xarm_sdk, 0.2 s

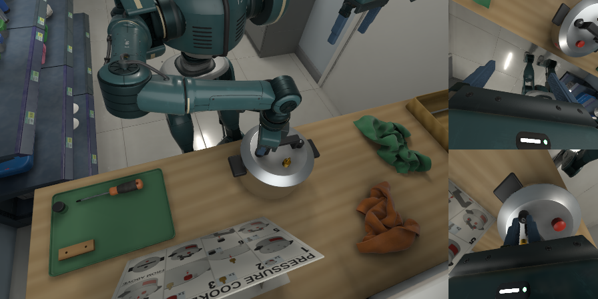R 459 -50 1007, 0 -1 -100, -77 64 0, 16. L 353 267 1209, 0 0 -100, 0 -100 0, 110. Base. Camera 677 -347 1552, -41 31 -86, 51 86 7
right.set_servo_cartesian([458.9, -50.0, 1007.3, -179.8, -0.3, -129.9])
right.set_gripper_position(124)
left.set_servo_cartesian([353.2, 266.8, 1208.8, 180.0, 0.1, 0.1])
left.set_gripper_position(850)
base.move(0.0, 0.0, 0.0)

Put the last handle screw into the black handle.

right.set_servo_cartesian([453.8, -63.7, 1026.3, -179.8, -0.2, -134.9])
right.set_gripper_position(309)
left.set_servo_cartesian([353.3, 266.7, 1208.8, 180.0, 0.0, 0.1])
